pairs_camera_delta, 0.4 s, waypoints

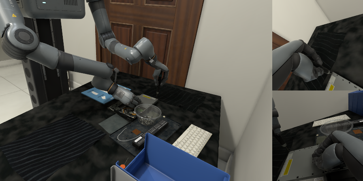R 10 57 863, 59 41 70, 58 39 -72, 0, tips 17 38 122, 24 50 125, 6 44 71, -13 40 63. L 124 -40 878, -7 86 50, -92 15 -38, 7, tips 16 -34 123, 24 -57 124, 6 -59 124, -14 -43 56. Base. Camera 960, 7 -90 -44

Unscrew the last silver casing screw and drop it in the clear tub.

R: position x=+0 y=+2 z=+1 rotation rx=-0.2 ry=-0.1 rz=+0.1 thumb thumb_x=-1 thumb_y=+1 thumb_z=+0 index index_x=+0 index_y=+2 index_z=+0 middle middle_x=+0 middle_y=+0 middle_z=+1 ring ring_x=+0 ring_y=+0 ring_z=+0 | L: position x=+3 y=-5 z=-2 rotation rx=+2.6 ry=-25.3 rz=-12.4 grip=-7 thumb thumb_x=+6 thumb_y=-35 thumb_z=-17 index index_x=-1 index_y=+18 index_z=-8 middle middle_x=+0 middle_y=+20 middle_z=-12 ring ring_x=+0 ring_y=+0 ring_z=+0 | base forward=+0 left=+0 turn_left=+0.0
